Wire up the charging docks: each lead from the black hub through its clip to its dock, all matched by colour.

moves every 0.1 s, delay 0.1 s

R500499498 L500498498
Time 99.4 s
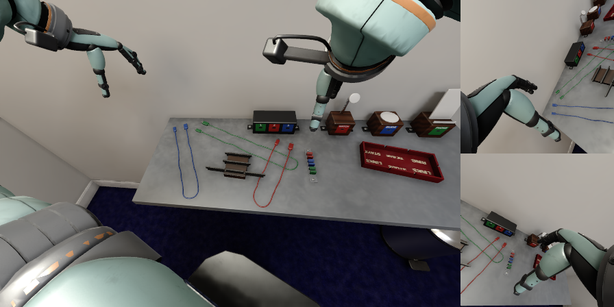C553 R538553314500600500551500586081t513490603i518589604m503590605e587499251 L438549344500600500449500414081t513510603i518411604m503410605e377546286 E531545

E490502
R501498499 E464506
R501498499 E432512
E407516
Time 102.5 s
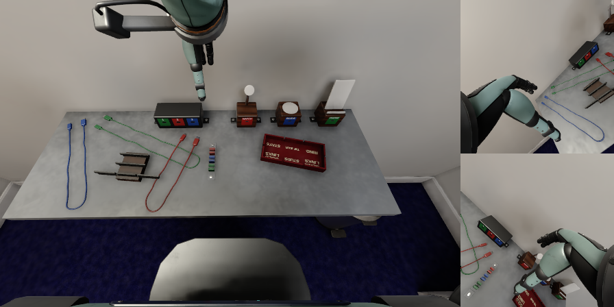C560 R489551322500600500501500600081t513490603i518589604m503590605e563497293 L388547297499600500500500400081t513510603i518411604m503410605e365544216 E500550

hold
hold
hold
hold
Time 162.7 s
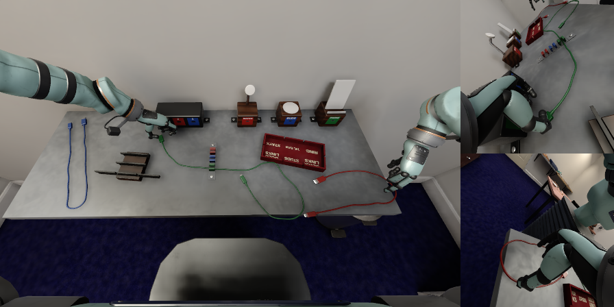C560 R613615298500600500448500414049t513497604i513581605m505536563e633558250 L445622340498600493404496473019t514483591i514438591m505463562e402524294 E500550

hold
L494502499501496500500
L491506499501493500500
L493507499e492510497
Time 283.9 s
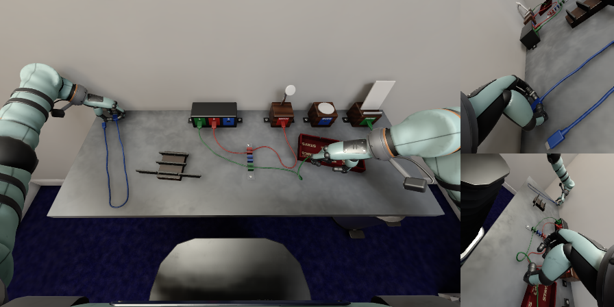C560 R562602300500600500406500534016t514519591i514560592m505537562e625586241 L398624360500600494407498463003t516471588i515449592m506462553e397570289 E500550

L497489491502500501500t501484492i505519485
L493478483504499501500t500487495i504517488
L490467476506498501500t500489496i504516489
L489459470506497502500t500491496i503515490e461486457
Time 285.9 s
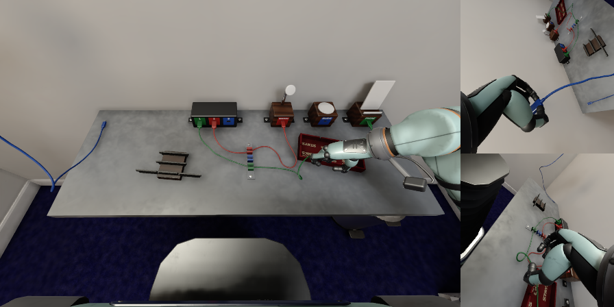C560 R562602300500600500406500534016t514519591i514560592m505537562e625586241 L386518316471585543415498448005t514474590i515450591m506462553e368529236 E500550

L505441482507499505500
L505445482507499505500
L505448481507499505500
L505450481507499505500
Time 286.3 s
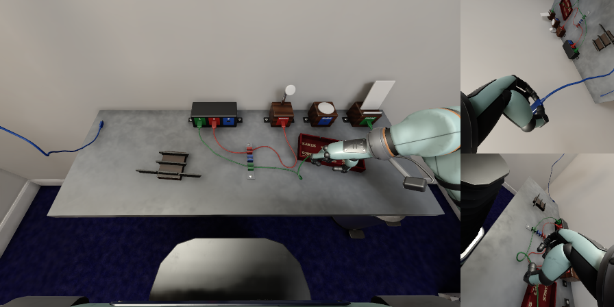C560 R562602300500600500406500534016t514519591i514560592m505537562e625586241 L387494308465578551416497446005t514474590i515450591m506462553e372517237 E500550

L506450480507500505500
L507450480506500505500
L507453481506500504500
L507457482506500504500
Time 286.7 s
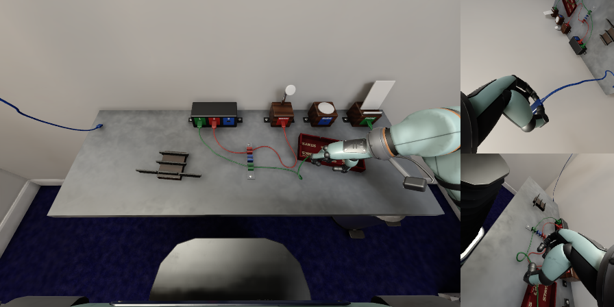C560 R562602300500600500406500534016t514519591i514560592m505537562e625586241 L389472301460570558416497446005t514474590i515450591m506462553e380504236 E500550

L506465486505500503500
L505472490503499502500
L504477492502499502500
L504479493502500502500
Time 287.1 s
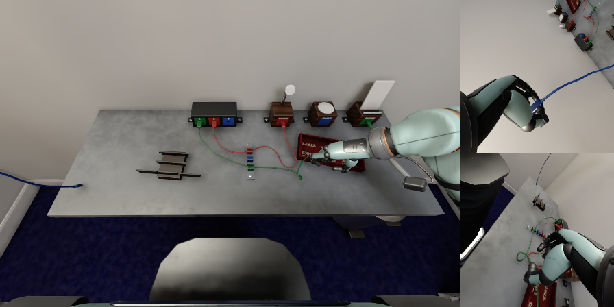C560 R562602300500600500406500534016t514519591i514560592m505537562e625586241 L391460296457566562416496446005t514474590i515450591m506462553e387495234 E500550

L505479493502500502500
L505479494502500501500
L506479494502500501500
L505481494502500502500
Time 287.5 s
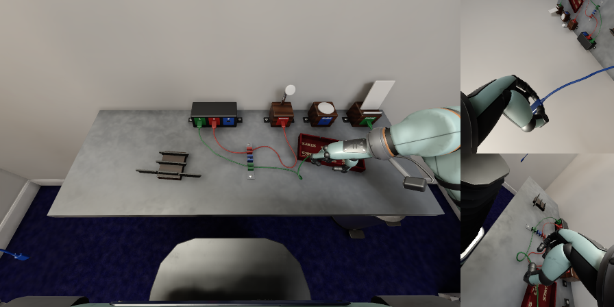C560 R562602300500600500406500534016t514519591i514560592m505537562e625586241 L394451294456564564416496446005t514474590i515450591m506462553e396488234 E500550

L503489496
L501496498
hold
hold
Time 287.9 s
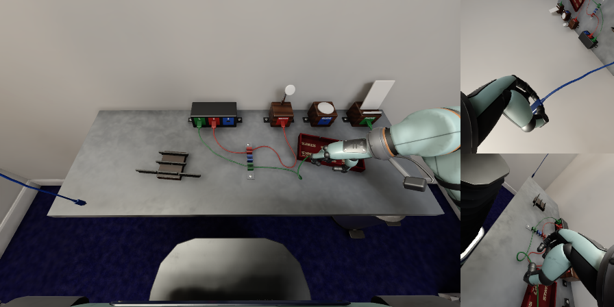C560 R562602300500600500406500534016t514519591i514560592m505537562e625586241 L394448293456563564416496446005t514474590i515450591m506462553e398486235 E500550

hold
L500498498
hold
hold
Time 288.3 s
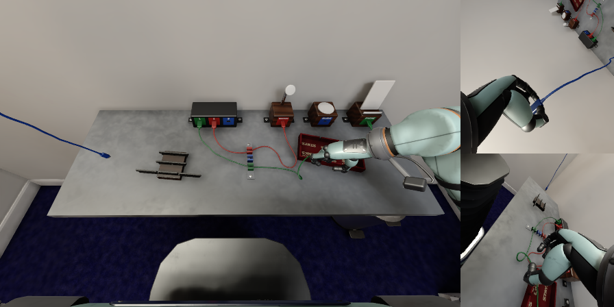C560 R562602300500600500406500534016t514519591i514560592m505537562e625586241 L394448293456562564416496446005t514474590i515450591m506462553e398486235 E500550

hold
hold
hold
hold
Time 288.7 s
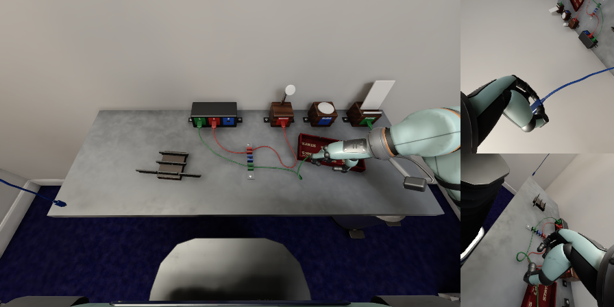C560 R562602300500600500406500534016t514519591i514560592m505537562e625586241 L394448293456562564416496446005t514474590i515450591m506462553e399486235 E500550

hold
hold
hold
hold
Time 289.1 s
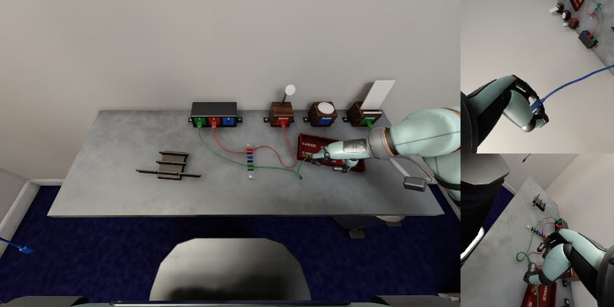C560 R562602300500600500406500534016t514519591i514560592m505537562e625586241 L394448293456562564416496446005t514474590i515450591m506462553e398486235 E500550

hold
hold
hold
hold
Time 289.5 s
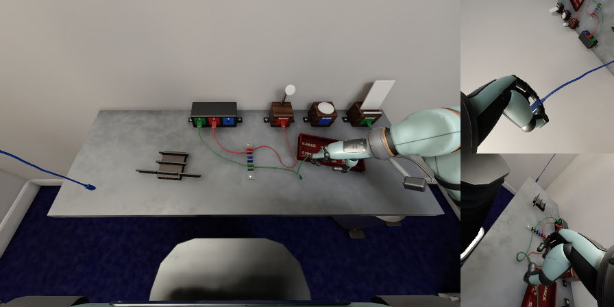C560 R562602300500600500406500534016t514519591i514560592m505537562e625586241 L394448293456562564416496446005t514474590i515450591m506462553e399486235 E500550

hold
hold
hold
hold
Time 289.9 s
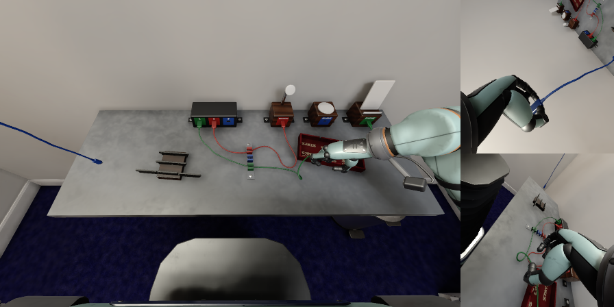C560 R562602300500600500406500534016t514519591i514560592m505537562e625586241 L394448293456562564416496446005t514474590i515450591m506462553e399486235 E500550

hold
hold
hold
hold
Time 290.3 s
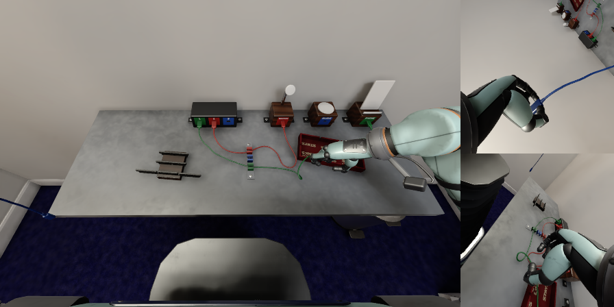C560 R562602300500600500406500534016t514519591i514560592m505537562e625586241 L394448293456562564416496446005t514474590i515450591m506462553e399486235 E500550

hold
hold
hold
hold
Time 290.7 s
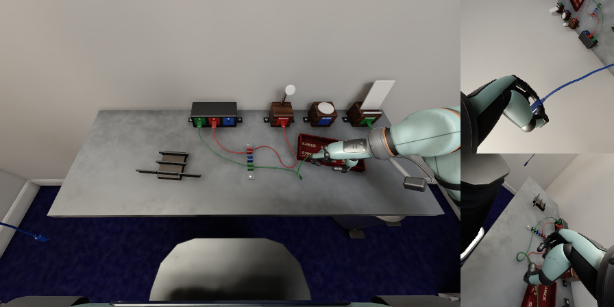C560 R562602300500600500406500534016t514519591i514560592m505537562e625586241 L394448293456562564416496446005t514474590i515450591m506462553e399486235 E500550

hold
hold
hold
hold
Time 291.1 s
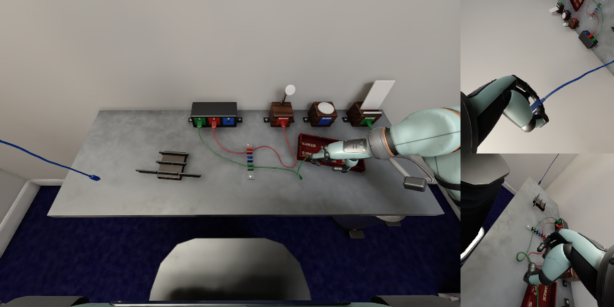C560 R562602300500600500406500534016t514519591i514560592m505537562e625586241 L394448293456562564416496446005t514474590i515450591m506462553e399486235 E500550

hold
hold
hold
hold
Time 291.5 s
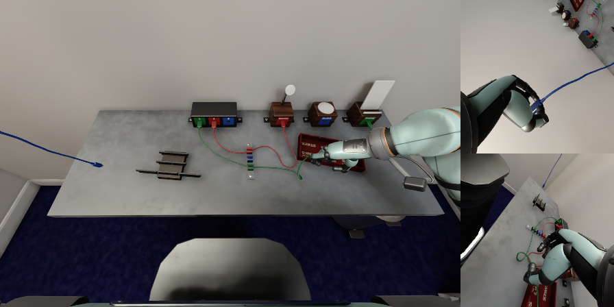C560 R562602300500600500406500534016t514519591i514560592m505537562e625586241 L394448293456562564416496446005t514474590i515450591m506462553e399486235 E500550

hold
hold
hold
hold
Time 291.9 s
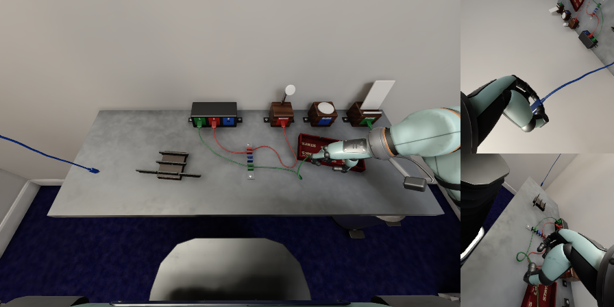C560 R562602300500600500406500534016t514519591i514560592m505537562e625586241 L394448293456562564416496446005t514474590i515450591m506462553e399486235 E500550

hold
hold
hold
hold
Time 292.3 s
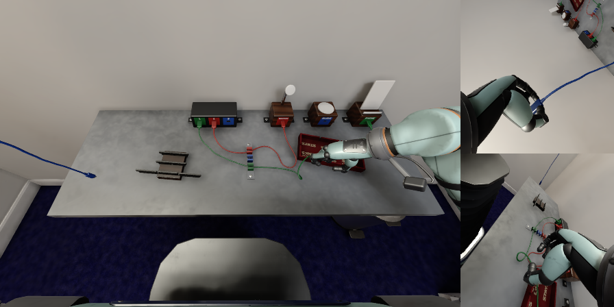C560 R562602300500600500406500534016t514519591i514560592m505537562e625586241 L394448293456562564416496446005t514474590i515450591m506462553e399486235 E500550

hold
hold
hold
hold
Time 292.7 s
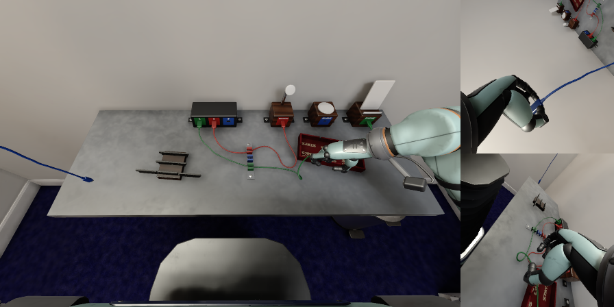C560 R562602300500600500406500534016t514519591i514560592m505537562e625586241 L394448293456562564416496446005t514474590i515450591m506462553e399486235 E500550

hold
hold
hold
hold
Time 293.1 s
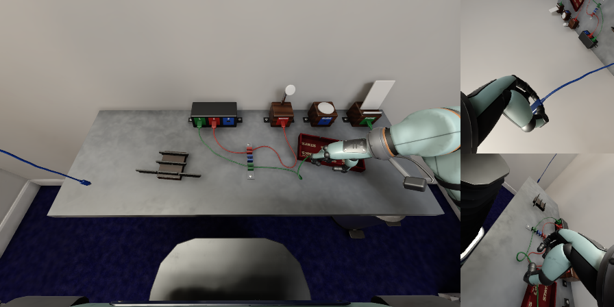C560 R562602300500600500406500534016t514519591i514560592m505537562e625586241 L394448293456562564416496446005t514474590i515450591m506462553e399486235 E500550

hold
hold
hold
hold
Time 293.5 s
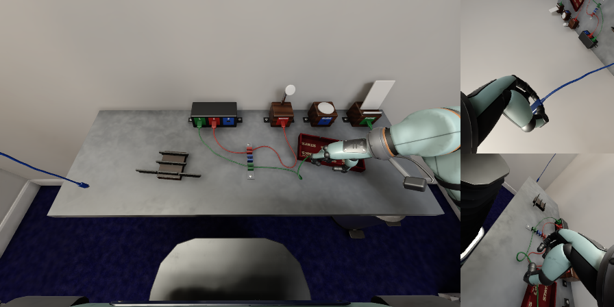C560 R562602300500600500406500534016t514519591i514560592m505537562e625586241 L394448293456562564416496446005t514474590i515450591m506462553e399486235 E500550

hold
hold
hold
hold
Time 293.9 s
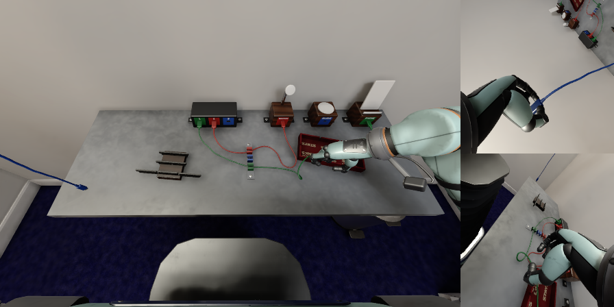C560 R562602300500600500406500534016t514519591i514560592m505537562e625586241 L394448293456562564416496446005t514474590i515450591m506462553e399486235 E500550

hold
hold
hold
hold
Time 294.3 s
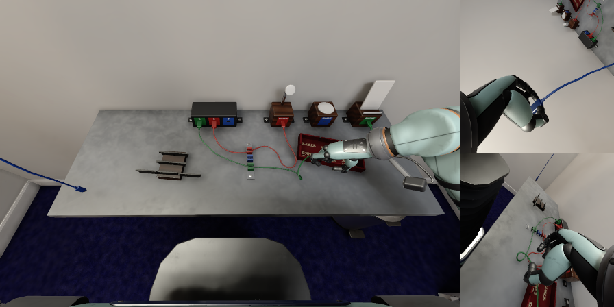C560 R562602300500600500406500534016t514519591i514560592m505537562e625586241 L394448293456562564416496446005t514474590i515450591m506462553e399486235 E500550

hold
hold
hold
hold
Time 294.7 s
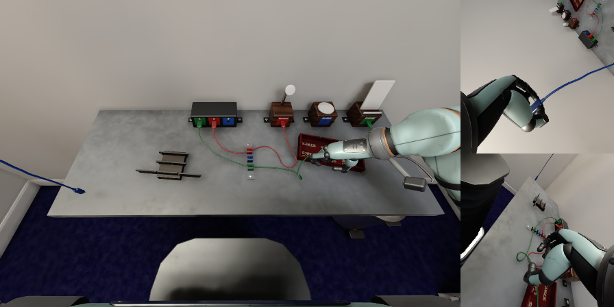C560 R562602300500600500406500534016t514519591i514560592m505537562e625586241 L394448293456562564416496446005t514474590i515450591m506462553e399486235 E500550

hold
hold
hold
hold
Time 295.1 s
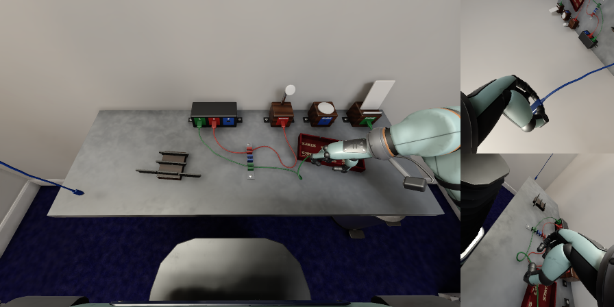C560 R562602300500600500406500534016t514519591i514560592m505537562e625586241 L394448293456562564416496446005t514474590i515450591m506462553e399486235 E500550

hold
hold
hold
hold
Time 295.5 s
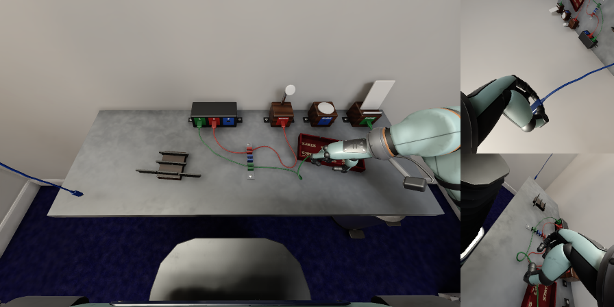C560 R562602300500600500406500534016t514519591i514560592m505537562e625586241 L394448293456562564416496446005t514474590i515450591m506462553e399486235 E500550

hold
hold
hold
hold
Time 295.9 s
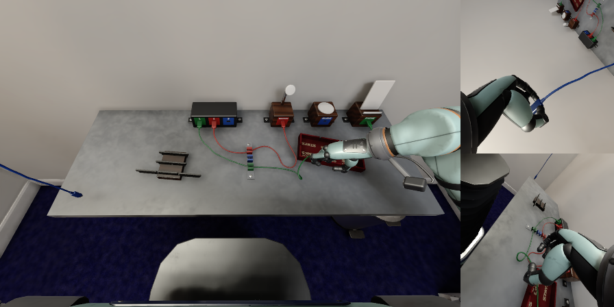C560 R562602300500600500406500534016t514519591i514560592m505537562e625586241 L394448293456562564416496446005t514474590i515450591m506462553e399486235 E500550

hold
hold
hold
hold
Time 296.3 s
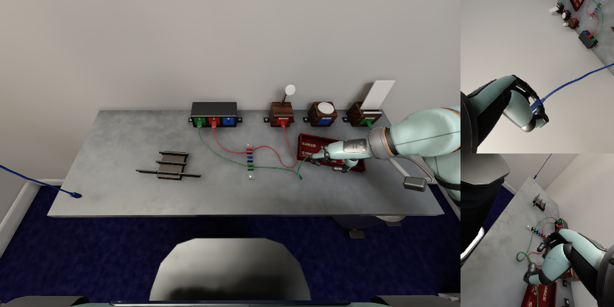C560 R562602300500600500406500534016t514519591i514560592m505537562e625586241 L394448293456562564416496446005t514474590i515450591m506462553e399486235 E500550

hold
hold
hold
hold
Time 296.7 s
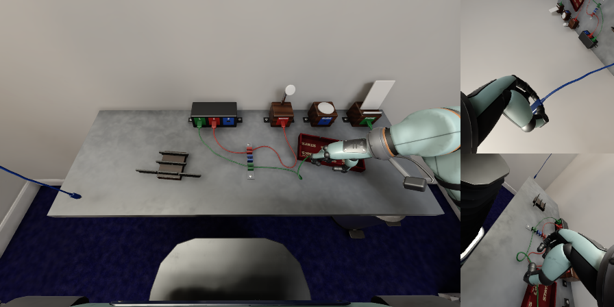C560 R562602300500600500406500534016t514519591i514560592m505537562e625586241 L394448293456562564416496446005t514474590i515450591m506462553e399486235 E500550

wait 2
R500499499 L500499499
Re499498498 Le492502501
R500500499e498496496 L500500499e487502499
Re497493495 Le484500495
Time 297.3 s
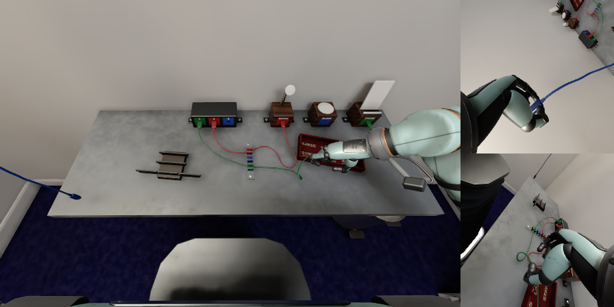C559 R562603301500600500406500534016t514519591i514560592m505537562e624587241 L394449294455562564416496446005t514474590i515450591m506462553e396487235 E500550

Re497492494 Le483499494
Re496490493 Le482498493
Re495489492 L500500499500500499500e482498492
Re495488492 Le482497492
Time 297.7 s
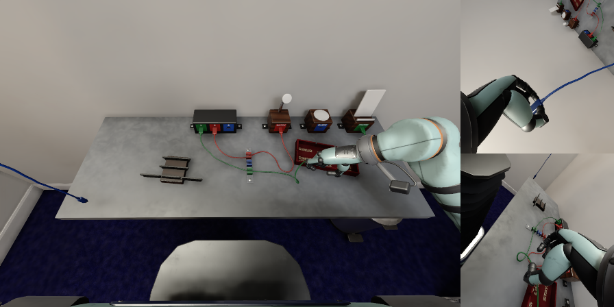C558 R562610304500600500406500534016t514519591i514560592m505537562e623590242 L394456298455562564416496446005t514474590i515450591m506462553e388494235 E500550

Re495487492 L500499499e483496493
Re494487492 Le484495493
Re494487492 Le485495493
Re494486493 Le486495493
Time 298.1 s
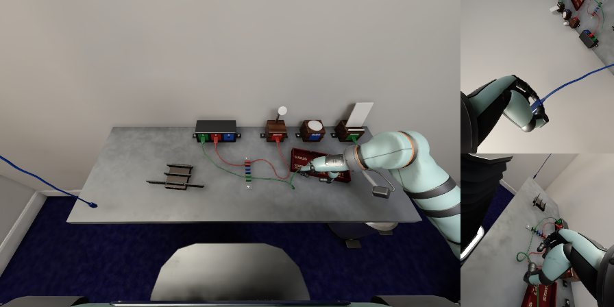C555 R562620309500600500406500534016t514519591i514560592m505537562e621594243 L394467302455562564416496445005t514474590i515450591m506462553e382502237 E500550

Re494487494 Le488495494
Re495488494 L500499498e490496495
R500498499e496490495 Le492496495
Re496492496 Le494496496
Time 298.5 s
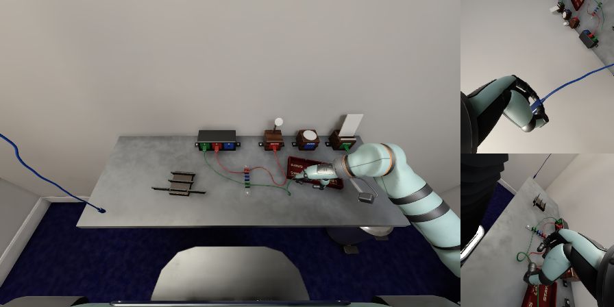C554 R562630313500600500406500534016t514519591i514560592m505537562e618598244 L394476306456562564416497445005t514474590i515450591m506462553e377509238 E500550

Re497494497 L501497499e496497498
Le498497499
hold
hold
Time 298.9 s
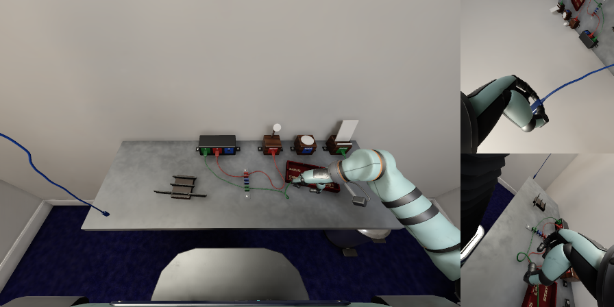C553 R562634314500600500406500534016t514519591i514560592m505537562e617600245 L394480308456563564416496446005t514474590i515450591m506462553e376512239 E500550

hold
hold
L502498498500501499500
L504498498501502498500
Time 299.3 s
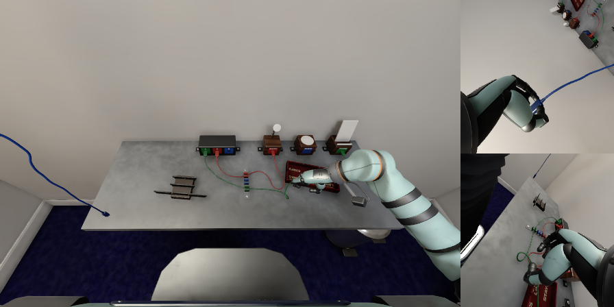C553 R562634314500600500406500534016t514519591i514560592m505537562e617600245 L394480308456563564416497446005t514474590i515450591m506462553e376512239 E500550

L508498498502504497500
L512498498502506495500
L516498499502509493500
L520499500502510492500
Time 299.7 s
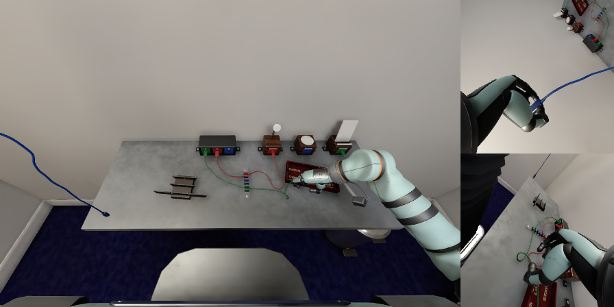C553 R562634314500600500406500534016t514519591i514560592m505537562e617600245 L399480308465564569412503452005t514474590i515450591m506462553e375514239 E500550

L525500500502511491500
L530500500502512490500
L534500500503513489500
L538500500503513488500
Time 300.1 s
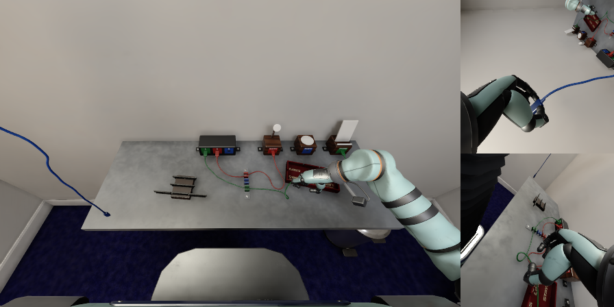C553 R562634314500600500406500534016t514519591i514560592m505537562e617600245 L411481308486565575407517468005t514474590i515450591m506462553e374516239 E500550

L543500501503512489500
L547501501503512489500
R501498499 L552501501503511489500
L556501502503510490500
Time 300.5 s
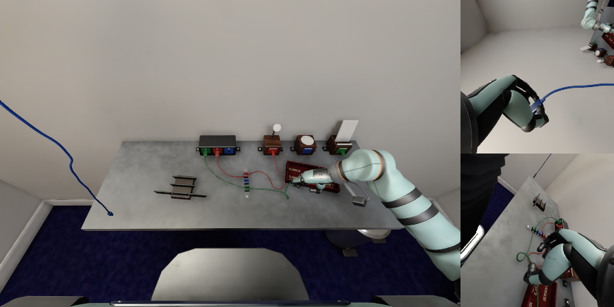C553 R562633314500600500406500534016t514519591i514560592m505537562e618600245 L431481309510562578407533486005t514474590i515450591m506462553e374516239 E500550

L560501502503509491500
L563502501502508493500
L562502501502505495500
L559502501501503496500
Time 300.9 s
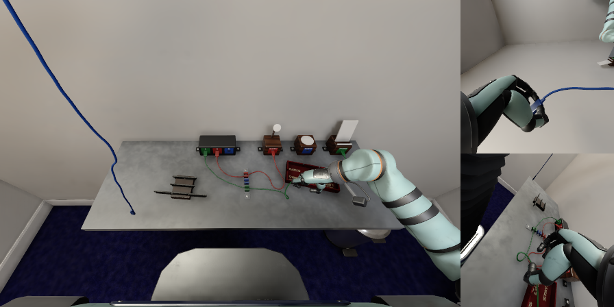C553 R562633314500600500406500534016t514519591i514560592m505537562e618600245 L458483310526558577410544497005t514474590i515450591m506462553e380506241 E500550

L555501501e524472507
L550501501e526473507
L545501501e528474504
L541501500501501500500e527477504
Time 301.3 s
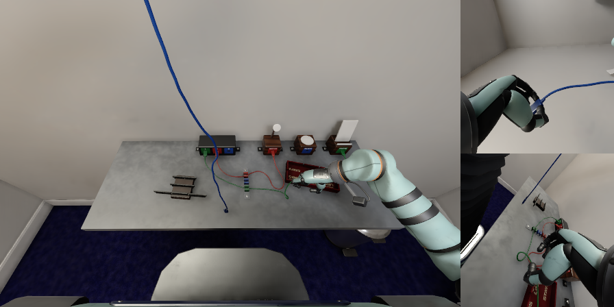C553 R562633314500600500406500534016t514519591i514560592m505537562e617600245 L481484311529557577411546499005t514474590i515450591m506462553e391494243 E500550

L536500500e524481506
L531500500e523484504
L526500500e520487503
L522500499e516492506
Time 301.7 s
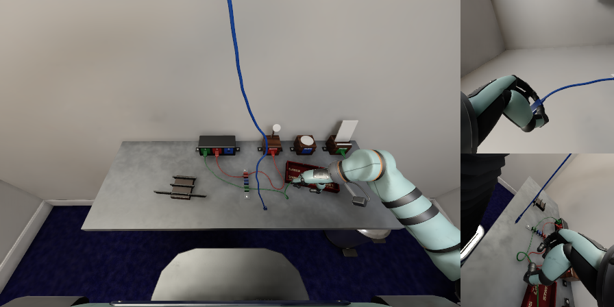C553 R562634314500600500406500534016t514519591i514560592m505537562e617600245 L496485312529556577411546500005t514474590i515450591m506462553e402487245 E500550

L517500499e510497513
L512500499e504502518
L507499499e501504518
L504500499e500504515
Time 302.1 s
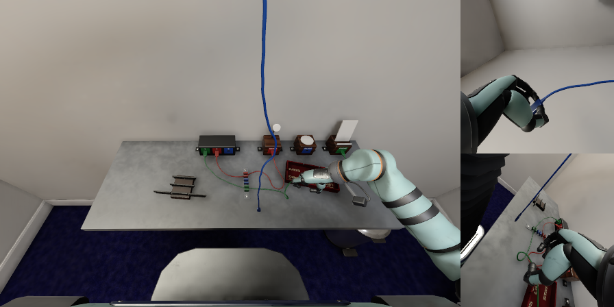C553 R562633314500600500406500534016t514519591i514560592m505537562e617600245 L503485312529556577411546500005t514474590i515450591m506462553e404486251 E500550

L502506499499498500500e499503508
L499514498498495500500e499501503
L490517497496493500500e495502497
L479517498494490501500e490503492
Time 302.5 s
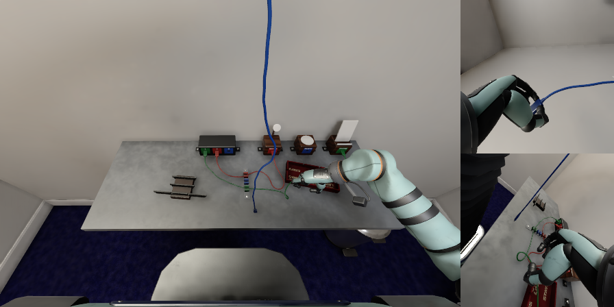C553 R562633314500600500406500534016t514519591i514560592m505537562e617600245 L504490312525558578411546494005t514474590i515450591m506462553e403488252 E500550

L466518499492487502500
L457520500491484503500
L453521500489483503500
L453521500489483502500
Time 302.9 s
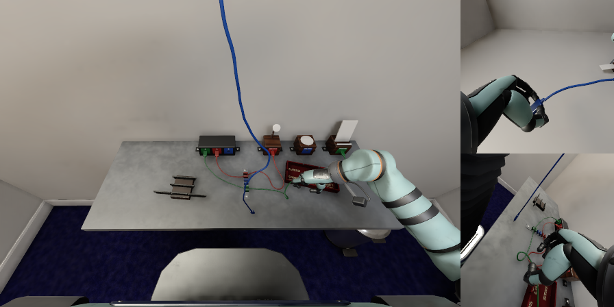C553 R562634314500600500406500534016t514519591i514560592m505537562e617600245 L488499313508567574414542471005t514474590i515450591m506462553e395491247 E500550

L453522500488483502500
L453522499488483502500
L453522499488483501500
L452522500488483501500e481519497
